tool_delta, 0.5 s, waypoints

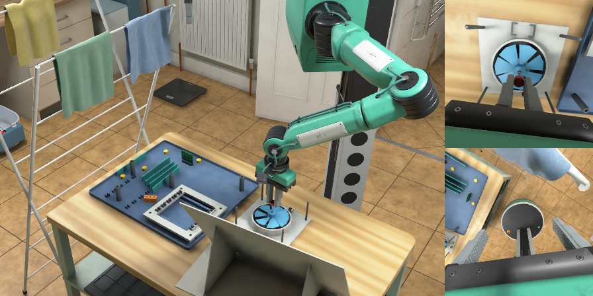R -110 721 1817, 0 100 0, -6 0 100, 110. L 156 1067 1245, 0 100 0, -76 0 65, 17. Base. Camera 2018, 0 58 82, 100 -1 0

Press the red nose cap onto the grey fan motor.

R500500500500500500500 L501501511500500500492 B500500500
